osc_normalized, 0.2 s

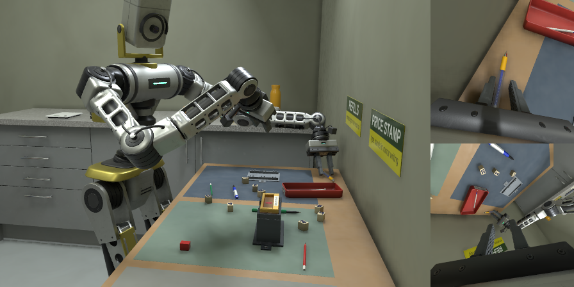R 473 -5 1090, -4 79 -61, -93 19 31, 31. L 581 380 870, 31 -48 -82, -84 -54 0, 28. Base. Camera 885 -1071 1262, -46 87 -20, 88 47 0

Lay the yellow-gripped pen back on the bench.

[0.000, 0.000, 0.000, 0.000, 0.000, 0.000, -0.29, -0.028, 0.040, 0.073, 0.000, 0.000, 0.000, 0.49, 0.000, 0.000, 0.000]
